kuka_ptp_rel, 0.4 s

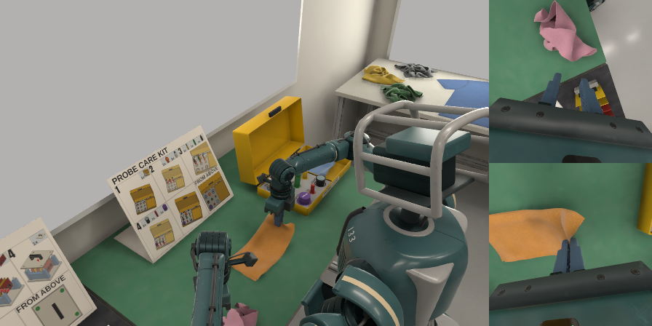R joints 85 39 -86 111 85 -93 70, 419 -138 875, 2 -3 -100, 3 -100 3, 2. L joints 125 76 -110 131 105 -95 -76, 323 293 971, 2 0 -100, -76 65 -1, 33. Torso joints 322. Base. Camera -57 705 1753, 49 -67 -56, -81 -59 0

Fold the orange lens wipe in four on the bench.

R: PTP_REL {A1 3.05, A2 -7.96, A3 -0.24, A4 -3.07, A5 1.35, A6 -5.78, A7 4.71}
R: GRIP(0.0)
